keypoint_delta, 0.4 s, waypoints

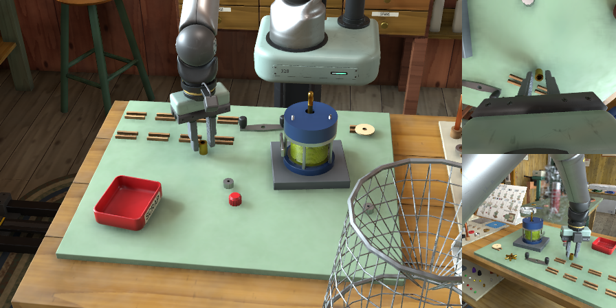R -84 814 1148, 0 100 -1, -92 0 -39, 25. Base. Camera 855, -2 59 80, 100 3 0

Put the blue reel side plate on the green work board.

R500485500496500498504500502
